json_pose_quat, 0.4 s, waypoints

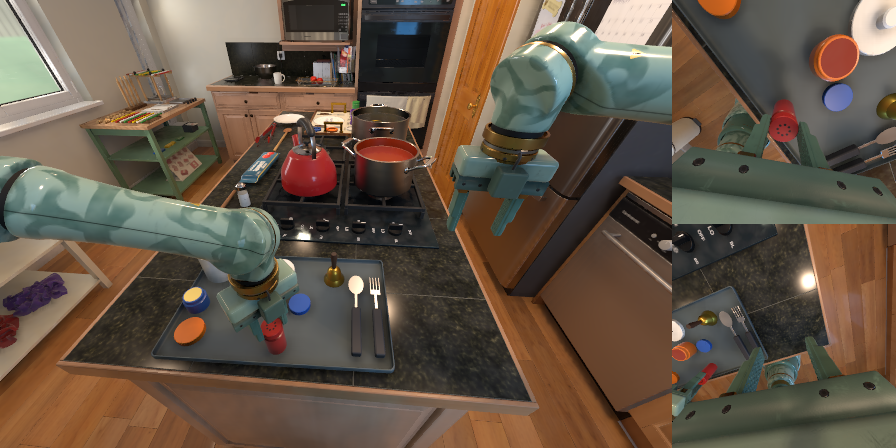R 409 -290 249, 0 -1 -100, -35 -94 1, 58. L 390 61 79, -1 0 -100, 52 -85 0, 37. Base. Head -10 39. Camera 140 -15 503, 77 -13 -63, -17 -98 0
{"right": {"position": [0.409, -0.290, 0.249], "rotation": [0.004, 0.984, -0.177, -0.002], "gripper": 0.058}, "left": {"position": [0.390, 0.061, 0.079], "rotation": [0.002, -0.963, -0.270, 0.002], "gripper": 0.037}, "base": [0.000, 0.000, 0.000], "head": [-0.174, 0.681]}

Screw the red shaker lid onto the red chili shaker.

{"right": {"position": [0.409, -0.291, 0.249], "rotation": [0.004, 0.984, -0.179, -0.001]}, "left": {"position": [0.391, 0.061, 0.076], "rotation": [0.002, -0.983, -0.181, 0.001], "gripper": 0.000}, "base": [0.000, 0.001, 0.000]}
